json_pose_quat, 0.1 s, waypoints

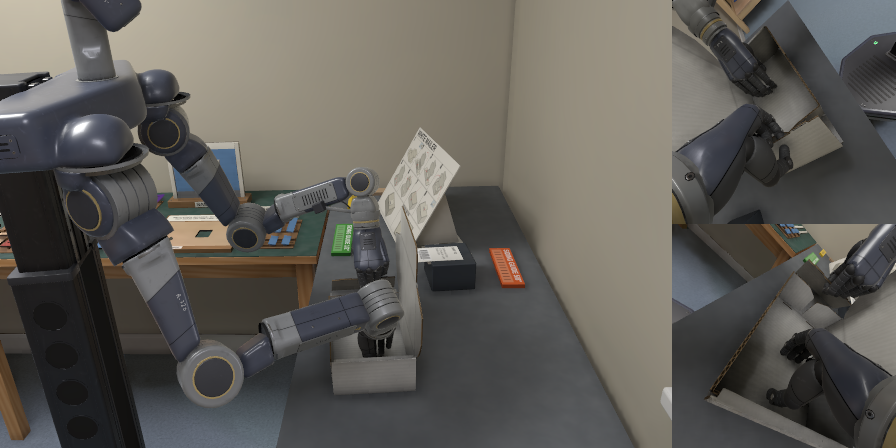R 468 -71 17, 1 1 -100, 6 100 1, 58, tips 16 9 124, 21 83 125, 4 82 125, -12 83 122, -28 86 109. L 484 131 85, 2 30 -95, 2 95 30, 0, tips 17 -37 106, 19 -52 108, 7 -45 63, -10 -43 56, -22 -42 51. Base. Camera 353 -1031 749, 6 91 -40, 100 -9 -5
{"right": {"position": [0.468, -0.071, 0.017], "rotation": [0.003, 0.031, 1.000, 0.004], "gripper": 0.058, "thumb": [0.016, 0.009, 0.124], "index": [0.021, 0.083, 0.125], "middle": [0.004, 0.082, 0.125], "ring": [-0.012, 0.083, 0.122], "little": [-0.028, 0.086, 0.109]}, "left": {"position": [0.484, 0.131, 0.085], "rotation": [0.010, 0.011, 0.988, 0.151], "gripper": 0.000, "thumb": [0.017, -0.037, 0.106], "index": [0.019, -0.052, 0.108], "middle": [0.007, -0.045, 0.063], "ring": [-0.010, -0.043, 0.056], "little": [-0.022, -0.042, 0.051]}, "base": [0.000, 0.000, 0.000]}

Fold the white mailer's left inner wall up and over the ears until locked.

{"right": {"position": [0.465, -0.073, -0.001], "rotation": [-0.001, 0.031, 0.999, 0.010], "gripper": 0.055, "thumb": [0.015, 0.012, 0.124], "index": [0.021, 0.081, 0.125], "ring": [-0.012, 0.084, 0.122]}, "left": {"position": [0.482, 0.096, 0.104], "rotation": [0.009, 0.013, 0.983, 0.181], "thumb": [0.020, -0.053, 0.096], "index": [0.023, -0.038, 0.096], "ring": [-0.010, -0.043, 0.057]}}
